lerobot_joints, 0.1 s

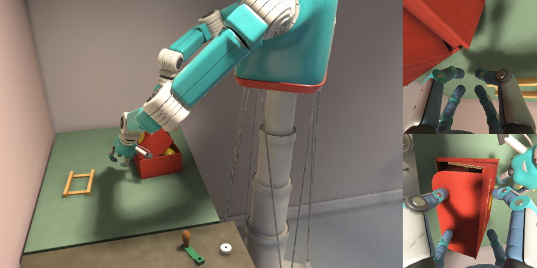R joints 67 4 -82 73 57 -69 90, 413 83 194, 17 14 -98, 98 -9 16, 88, tips 0 -51 123, 51 0 123, 0 51 123, -51 0 123. L joints 37 33 -67 68 40 -34 7, 521 200 66, 45 -25 -86, -57 66 -49, 26, tips 0 20 123, 20 0 123, 0 -19 123, -20 0 123. Torso joints 663. Base. Camera -114 1135 733, 29 -84 -46, -94 -33 0
{"right_j1.pos": 66.6, "right_j2.pos": 4.3, "right_j3.pos": -82.1, "right_j4.pos": 72.7, "right_j5.pos": 56.9, "right_j6.pos": -69.1, "right_j7.pos": 89.8, "right_grip.pos": 70, "right_thumb_x.pos": 0.0, "right_thumb_y.pos": -50.5, "right_thumb_z.pos": 123.0, "right_index_x.pos": 51.0, "right_index_y.pos": 0.0, "right_index_z.pos": 123.1, "right_middle_x.pos": 0.0, "right_middle_y.pos": 50.7, "right_middle_z.pos": 123.2, "right_ring_x.pos": -50.6, "right_ring_y.pos": 0.0, "right_ring_z.pos": 122.8, "left_j1.pos": 37.2, "left_j2.pos": 32.9, "left_j3.pos": -67.1, "left_j4.pos": 68.4, "left_j5.pos": 39.8, "left_j6.pos": -33.6, "left_j7.pos": 7.1, "left_grip.pos": 20, "left_thumb_x.pos": 0.0, "left_thumb_y.pos": 19.7, "left_thumb_z.pos": 123.3, "left_index_x.pos": 20.0, "left_index_y.pos": 0.0, "left_index_z.pos": 123.4, "left_middle_x.pos": 0.0, "left_middle_y.pos": -19.4, "left_middle_z.pos": 123.1, "left_ring_x.pos": -19.7, "left_ring_y.pos": 0.0, "left_ring_z.pos": 123.2, "t1.pos": 663.3, "forward.pos": 0.0, "left.pos": 0.0, "turn_left.pos": 0.0}

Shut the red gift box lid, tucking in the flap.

{"right_j1.pos": 66.0, "right_j2.pos": 2.5, "right_j3.pos": -82.1, "right_j4.pos": 68.7, "right_j5.pos": 58.0, "right_j6.pos": -69.1, "right_j7.pos": 88.3, "right_grip.pos": 70, "right_thumb_x.pos": 0.0, "right_thumb_y.pos": -50.8, "right_thumb_z.pos": 123.1, "right_index_x.pos": 51.3, "right_index_y.pos": 0.0, "right_index_z.pos": 123.3, "right_middle_x.pos": 0.0, "right_middle_y.pos": 51.0, "right_middle_z.pos": 123.2, "right_ring_x.pos": -47.6, "right_ring_y.pos": 0.0, "right_ring_z.pos": 123.3, "left_j1.pos": 37.1, "left_j2.pos": 33.0, "left_j3.pos": -67.1, "left_j4.pos": 68.4, "left_j5.pos": 39.8, "left_j6.pos": -33.6, "left_j7.pos": 7.1, "left_grip.pos": 20, "left_thumb_x.pos": 0.0, "left_thumb_y.pos": 20.0, "left_thumb_z.pos": 123.3, "left_index_x.pos": 20.5, "left_index_y.pos": 0.0, "left_index_z.pos": 123.1, "left_middle_x.pos": 0.0, "left_middle_y.pos": -19.2, "left_middle_z.pos": 123.2, "left_ring_x.pos": -19.8, "left_ring_y.pos": 0.0, "left_ring_z.pos": 123.6, "t1.pos": 663.2, "forward.pos": -0.2, "left.pos": 0.0, "turn_left.pos": 0.0}
